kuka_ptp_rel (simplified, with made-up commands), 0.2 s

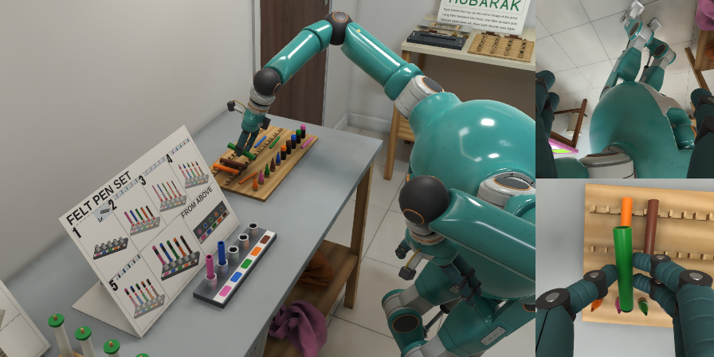R joints 141 85 -115 110 -91 69 -12, 557 -326 108, 30 -15 -94, -44 -90 0, 10, tips 0 -14 145, 12 13 147, -12 13 146. L joints 124 120 -74 131 -39 104 -8, 248 320 210, -34 -24 -91, 60 -80 -1, 126, tips 0 75 145, 12 -74 147, -12 -74 147. Torso joints 373. Base. Camera 628 976 888, -9 -82 -56, -99 11 0

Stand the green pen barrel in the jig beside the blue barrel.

R: PTP_REL {A1 0.75, A2 -5.70, A3 -0.12, A4 8.69, A5 -14.38, A6 -0.06, A7 15.67}
R: GRIP(0.0)
L: PTP_REL {A1 0.10, A2 0.00, A3 0.12, A4 -0.12, A5 0.10, A6 0.16, A7 0.03}
SET_torso({t1 -0.9})
